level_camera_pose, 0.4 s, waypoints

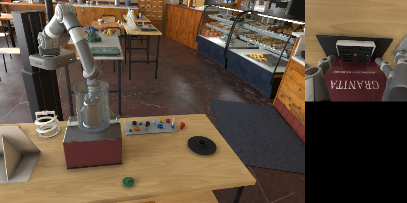R -281 710 1060, 11 92 -38, 98 -3 20, 119, tips 0 -73 176, 30 112 167, 0 69 178, -30 113 167. Base. Camera 787, 3 47 88, 100 -6 0
R430677515511592462598497520119t500500500i500500500m500500500r500500500 B500500500

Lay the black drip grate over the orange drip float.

R428675521510592462598498520120t500501500i500512491m500501500r500511491
